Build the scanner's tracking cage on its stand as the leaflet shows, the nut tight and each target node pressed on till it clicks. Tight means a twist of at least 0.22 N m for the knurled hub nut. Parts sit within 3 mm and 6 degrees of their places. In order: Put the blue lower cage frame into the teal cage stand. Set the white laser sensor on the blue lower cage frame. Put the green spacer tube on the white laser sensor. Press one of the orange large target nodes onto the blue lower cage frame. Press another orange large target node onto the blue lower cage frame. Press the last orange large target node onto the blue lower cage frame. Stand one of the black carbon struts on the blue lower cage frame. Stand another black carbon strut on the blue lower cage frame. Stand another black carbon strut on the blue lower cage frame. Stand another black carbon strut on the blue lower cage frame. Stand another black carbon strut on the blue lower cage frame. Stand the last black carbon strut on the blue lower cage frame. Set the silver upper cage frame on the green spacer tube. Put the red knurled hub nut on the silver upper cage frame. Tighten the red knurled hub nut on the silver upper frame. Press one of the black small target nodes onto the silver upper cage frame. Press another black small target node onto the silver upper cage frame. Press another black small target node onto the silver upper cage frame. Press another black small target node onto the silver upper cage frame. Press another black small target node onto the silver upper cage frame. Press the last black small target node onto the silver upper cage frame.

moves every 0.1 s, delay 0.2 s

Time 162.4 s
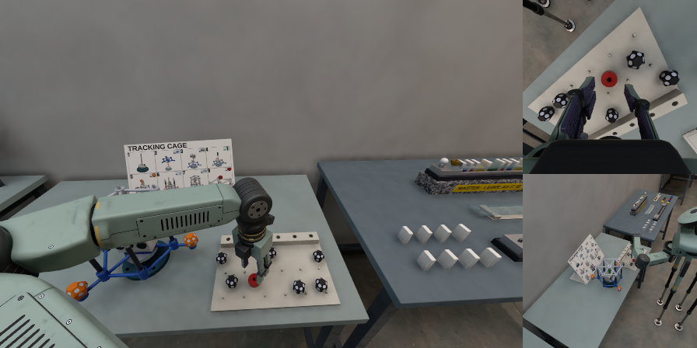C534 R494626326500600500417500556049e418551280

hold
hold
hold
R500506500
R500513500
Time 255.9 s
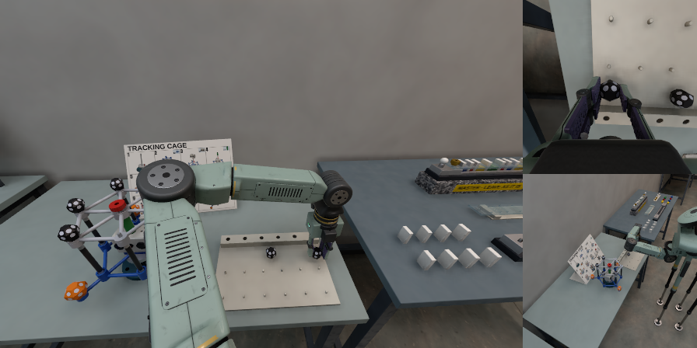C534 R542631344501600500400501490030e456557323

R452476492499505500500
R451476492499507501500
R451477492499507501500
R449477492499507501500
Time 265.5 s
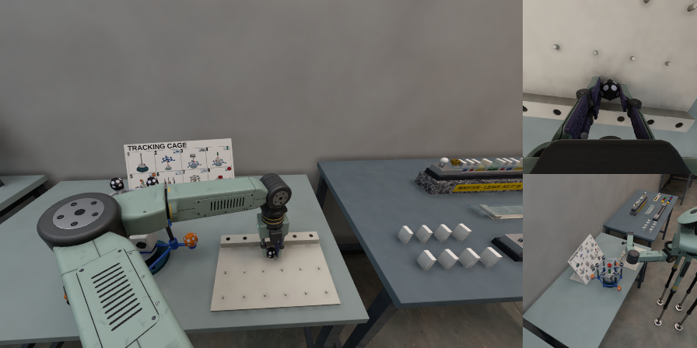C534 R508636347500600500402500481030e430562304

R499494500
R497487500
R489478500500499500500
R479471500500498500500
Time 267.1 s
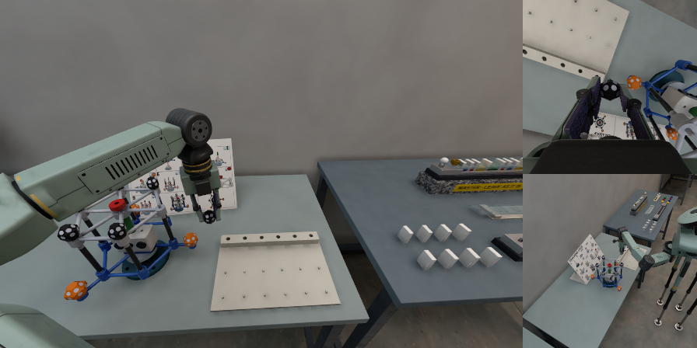C534 R461593347501600500409501460030e416548271

R457473500499494501500
R459475500499494501500
R465481500500495501500
R472488500500496501500
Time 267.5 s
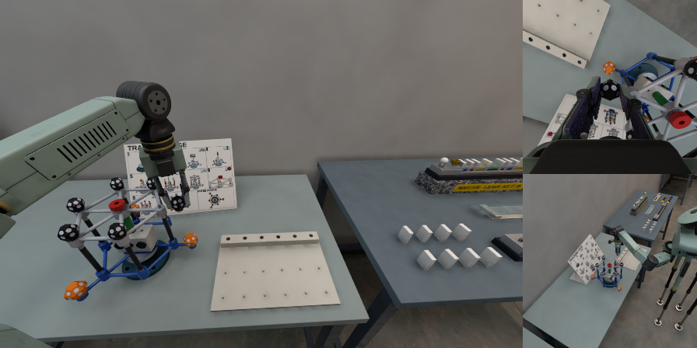C534 R442581347501600500413500451030e416544264

R481496500500497500500
R490502500
R496503500
hold
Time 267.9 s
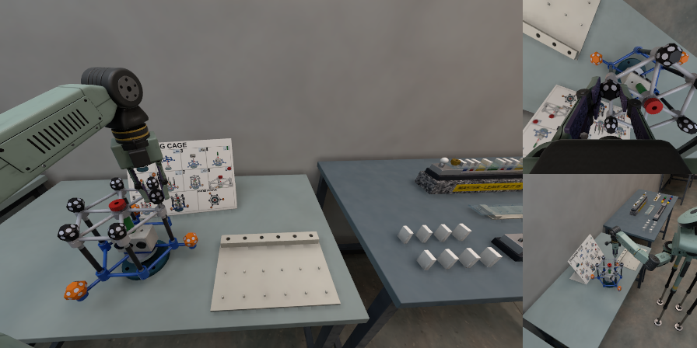C534 R432577347501600500416501446030e416543262

hold
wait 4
R501503499500499501500
R502506499
R502509499
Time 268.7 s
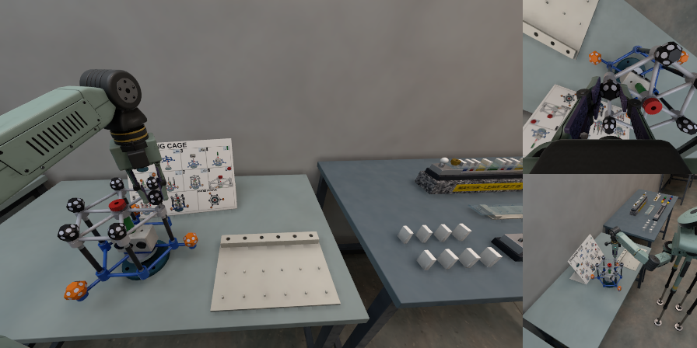C534 R431577347500600500416500446030e415543262

R501511499
R500510500
R500510500
R500511500
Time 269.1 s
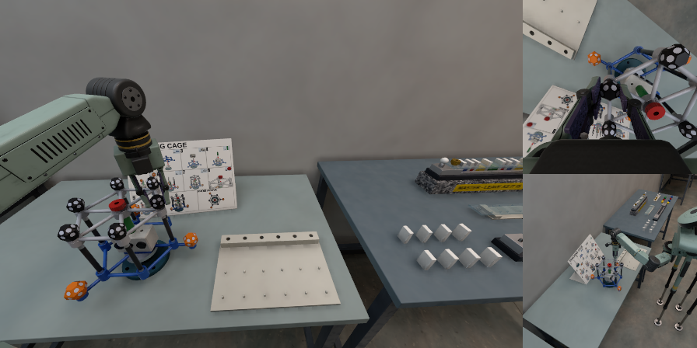C534 R432581346499600500416500446030e415544261

R500514500
R500514500
hold
hold
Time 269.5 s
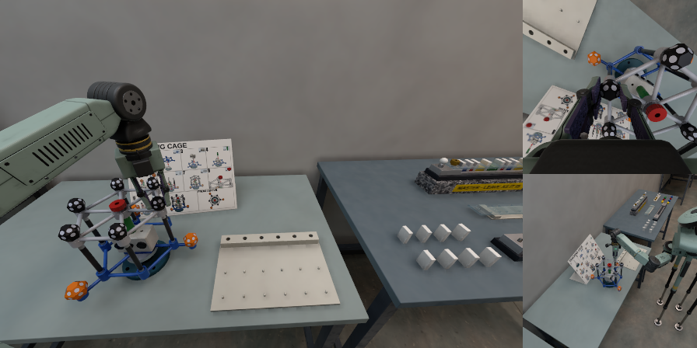C533 R431582347499600501416500446030e414545261

R500508500
R500503500499500500513
R501502500
R501502500500500500500
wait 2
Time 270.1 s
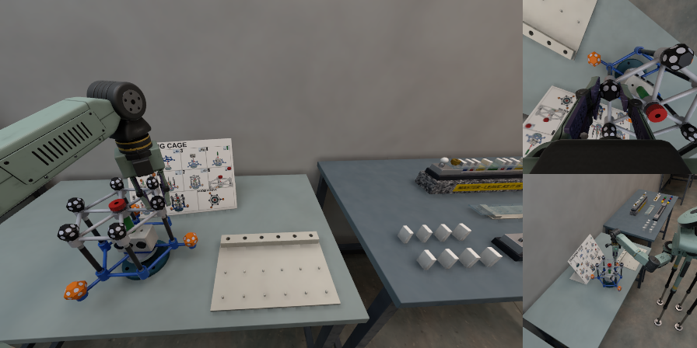C534 R432582346500600500416500446034e414545261

hold
R500499500
R500494500
R500487500
R500480500
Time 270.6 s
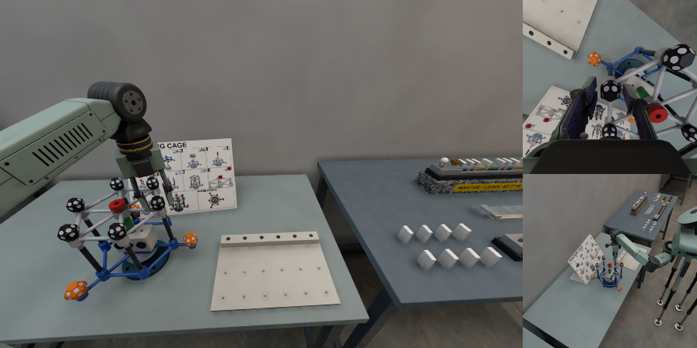C534 R432582346500600500416500446043e414545261

R500476499
R506480498
R514486496500500500540
R526492493500500500540
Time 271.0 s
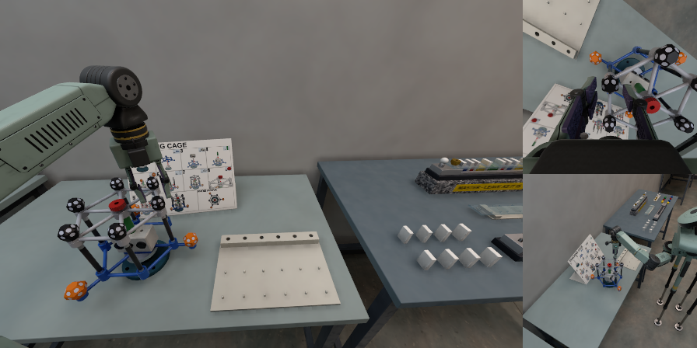C534 R432574346500600500416500446043e416542262

R537495490500500500540
R544498489500500500540
R547499488500500500540
R548500487499500499540e504495506
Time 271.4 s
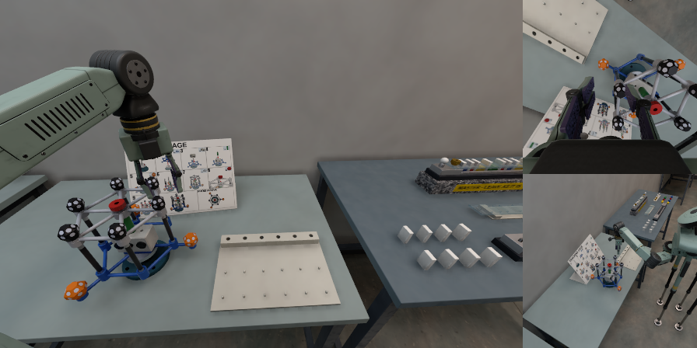C534 R443570343500600501416500446055e418538261

R547500487499500499540e499506514
R541501489500500499539e500506515
R533501492e503499510
R524500494e504496507
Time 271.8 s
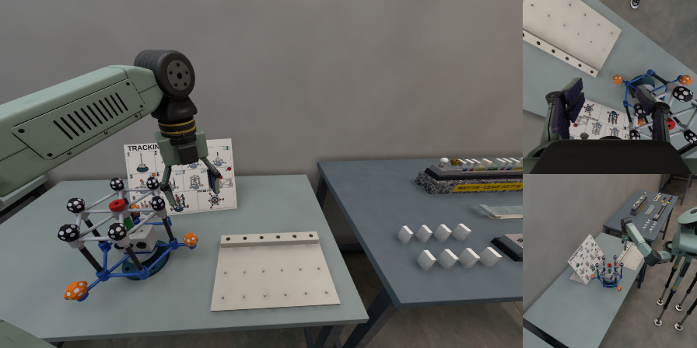C534 R463570338499600500416500446090e420536264

R514500496
R506500498
hold
hold
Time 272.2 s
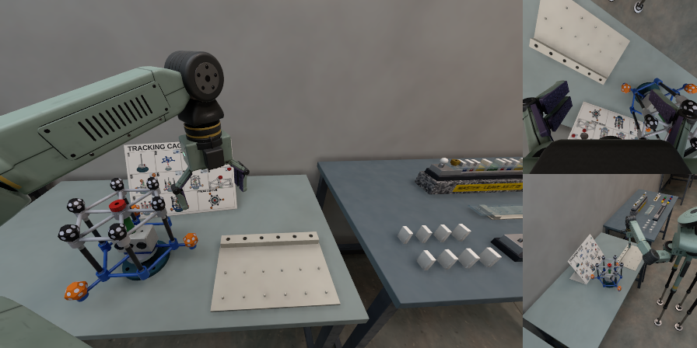C534 R474570335500600501416500446120e421536267

hold
hold
hold
hold
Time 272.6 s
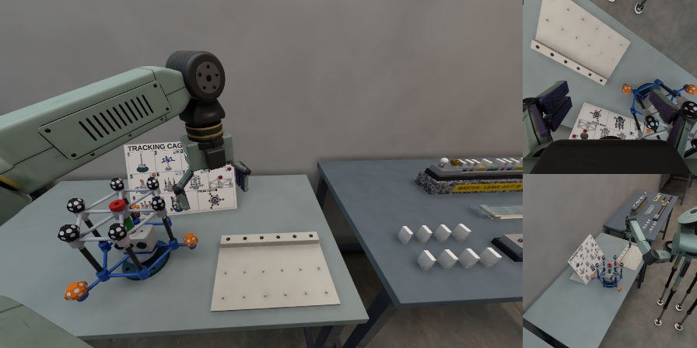C534 R474570335500600500416500446120e421536267

hold
hold
hold
hold
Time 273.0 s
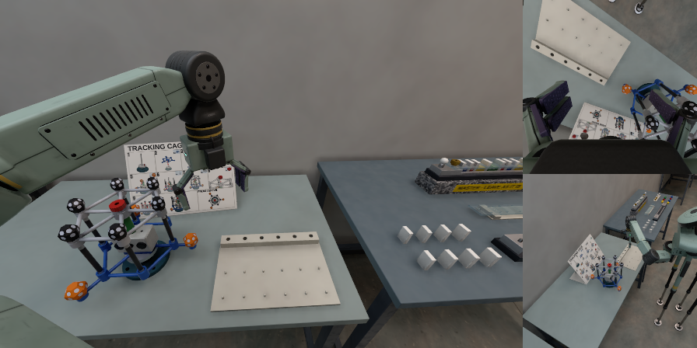C534 R474570335500600500416500446120e421536267

done
